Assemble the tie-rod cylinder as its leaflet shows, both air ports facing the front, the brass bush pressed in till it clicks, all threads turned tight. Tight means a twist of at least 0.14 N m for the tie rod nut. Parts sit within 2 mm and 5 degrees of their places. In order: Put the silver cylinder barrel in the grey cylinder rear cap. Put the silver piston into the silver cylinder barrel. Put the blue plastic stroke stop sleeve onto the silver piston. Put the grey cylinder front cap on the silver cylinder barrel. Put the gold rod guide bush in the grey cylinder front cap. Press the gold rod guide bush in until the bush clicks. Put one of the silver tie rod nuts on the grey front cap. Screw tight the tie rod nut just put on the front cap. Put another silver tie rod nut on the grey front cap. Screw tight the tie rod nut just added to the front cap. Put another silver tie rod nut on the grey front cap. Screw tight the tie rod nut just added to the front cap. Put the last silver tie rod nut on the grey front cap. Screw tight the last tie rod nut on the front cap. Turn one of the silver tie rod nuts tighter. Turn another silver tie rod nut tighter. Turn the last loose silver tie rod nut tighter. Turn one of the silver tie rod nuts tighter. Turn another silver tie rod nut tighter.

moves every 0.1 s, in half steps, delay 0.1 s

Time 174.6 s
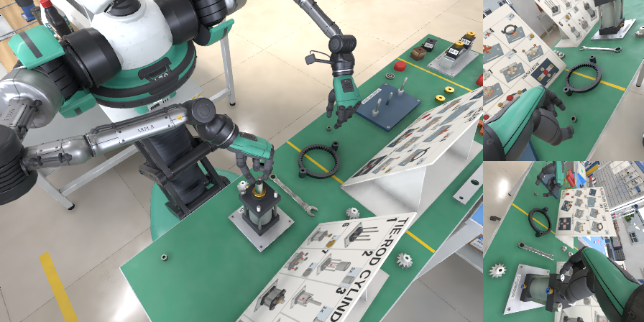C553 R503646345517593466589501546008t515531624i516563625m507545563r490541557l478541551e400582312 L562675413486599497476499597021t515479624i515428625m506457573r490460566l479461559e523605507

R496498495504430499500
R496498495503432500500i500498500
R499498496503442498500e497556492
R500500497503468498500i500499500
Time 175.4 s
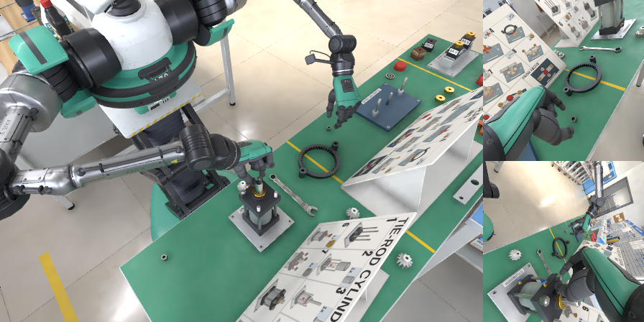C553 R503646344532593480554500584007t515531624i516562625m507544563r490541557l478541551e396591310 L562675413486599497476500597021t515479624i515428625m506457573r490460566l479461559e523605507

Ri499501500m500499507r500499506l500499503
Rt499499500i499501500
hold
R500500500500498500500t499504500i500497500m499500505r500500505l501499506
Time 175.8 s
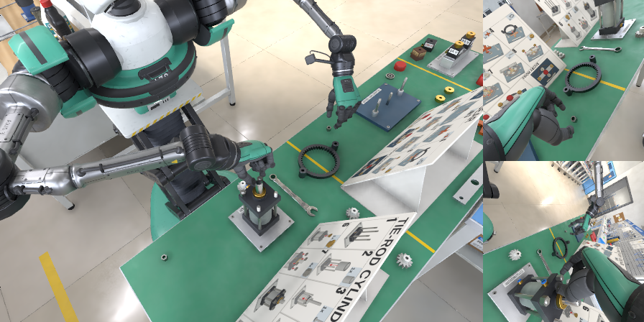C553 R503646344531593480554500584007t515531624i515563625m507543570r490540562l478540554e396591310 L562675413486599497476500597021t515479624i515428625m506457573r490460566l479461559e523605507

R500502500500492500500t500504500i501496500
R498502501500488500500t500504500
Rt500504500i500495500
R501500502t501503499i500497499
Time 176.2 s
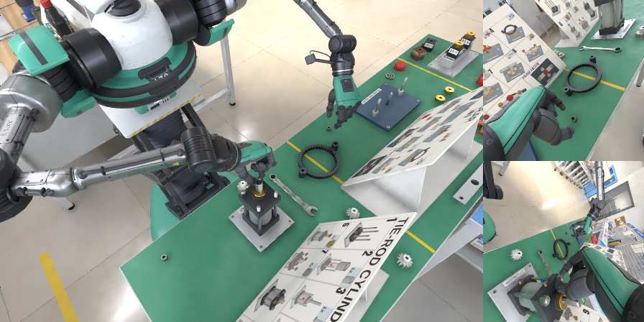C553 R503646344532593482549500587003t515534624i516560625m506543574r490540566l479539560e397593310 L562675413486599497476499597021t515479624i515428625m506457573r490460566l479461559e523605507

Rt501508497i501492497m500500498r500500498l500500498
R501500502500508500500t502514495i502488495m500500497r500500497
R501500502500524500500l501500497
R501498502500540500500t502514495m500500497r500500497l501501497
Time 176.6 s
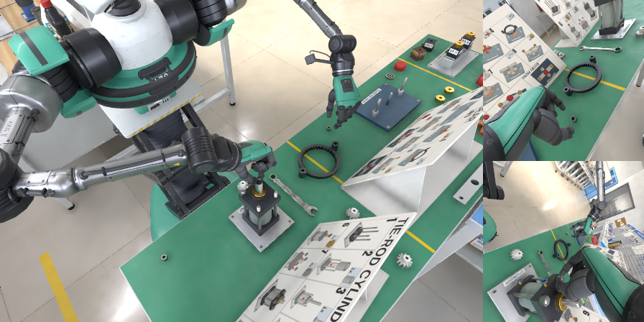C553 R503646344531593479556500583001t515535624i516558625m506543571r490540564l479539558e397591310 L562675413486599497476499597021t515479624i515428625m506457573r490460566l479461559e523605507

R502500503497554500500i502489496m500500497r500500497
R502500503497564500500t502513496m500500497l500500498e512470506
R504500502498568501500i502488496m500500497r500500497l500500498
R506500501498578501500
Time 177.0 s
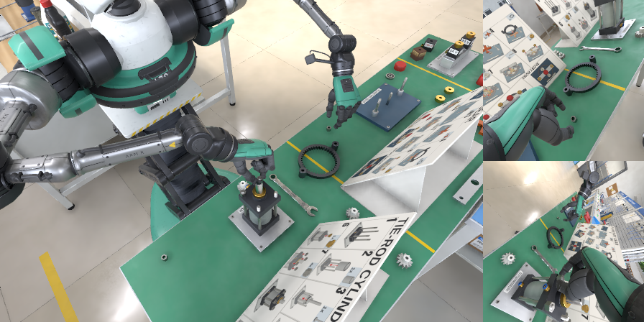C553 R503646345521593469582500557000t515536624i516559625m506544568r490540561l479540555e399585311 L562675413486599497476500597021t515479624i515428625m506457573r490460566l479461559e523605507

R506500501497588500500m500500497r500501497l500501498
R507500500499598498500
R509500499497606500500t501512496m500500497r500501498l500501498
R509500496497614500500e613496549
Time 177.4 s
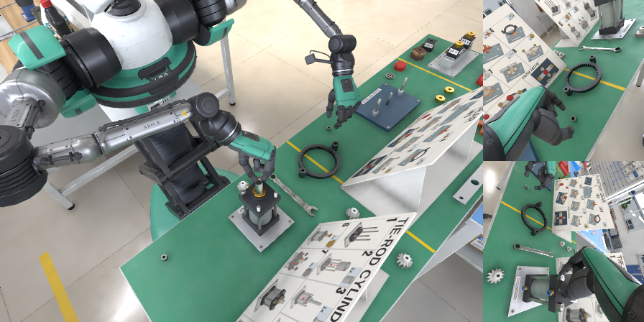C553 R504646345497593463600500494000t516536624i516559625m506544565r490541558l478541553e415585316 L562675413486599497476500597021t515479624i515428625m506457573r490460566l479461559e523605507

R508500494496616501500e609498557
R506500495496608501500t501514495m500501498r500501499l500501499e594510558
R502500496498592501500e575516552
R500500497498566501500e548504539
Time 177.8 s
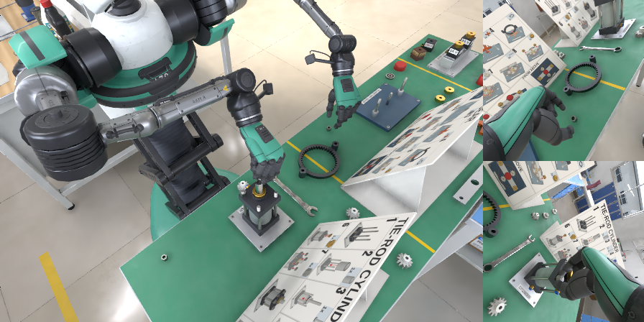C553 R504647345472593476564500423001t516535624i516558625m506544563r490541557l478542551e434586327 L562675413486599497476500597021t515479624i515428625m506457573r490460566l479461559e523605507

R499498498498532501500r499501499
hold
hold
R497498502500488500500t500511497i501491497
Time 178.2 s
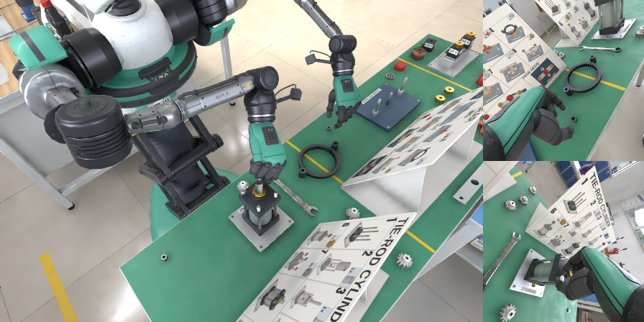C553 R504647345467593483546500411001t516535624i516558625m506545562r490542556l478542551e437586329 L562675413486599497476500597021t515479624i515428625m506457573r490460566l479461559e523605507

R495496504500472500500t500504499i500496499
R495496504501438502500t500499500i500500499
R492498503503406500500t499498500i500500499e426480450
R490498503504390499500t499497500i500501500e404480444
